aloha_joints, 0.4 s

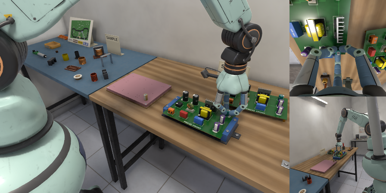R joints 19 46 89 4 36 -3, 512 -189 51, 2 -1 -100, 95 -32 3, 8, tips 0 -10 145, 11 6 145, -12 7 145. Torso joints 275. Base. Camera -7 -439 467, 49 67 -55, 78 -62 -6
[0.334, 0.809, 1.547, 0.066, 0.633, -0.053, 0.06, 0.000, -0.010, 0.145, 0.011, 0.006, 0.145, -0.012, 0.007, 0.145, 0.275, 0.000, 0.000, 0.000]

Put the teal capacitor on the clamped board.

[0.334, 0.801, 1.550, 0.065, 0.643, -0.052, 0.11, 0.000, -0.015, 0.145, 0.014, 0.008, 0.146, -0.016, 0.009, 0.145, 0.275, 0.000, 0.000, 0.000]
